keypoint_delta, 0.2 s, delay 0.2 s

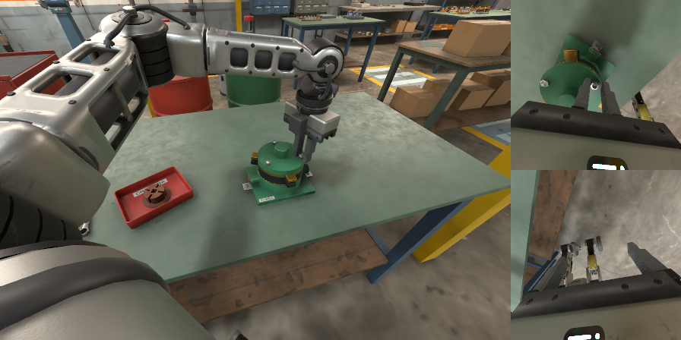R 347 204 46, 0 100 0, 83 0 -56, 110. L 115 312 391, 0 100 0, 58 0 -82, 20. Base. Head 34 43. Camera 1271, 0 68 73, 100 0 0

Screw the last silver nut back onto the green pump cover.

R500500500 L501500500515500532481500468 B500500500
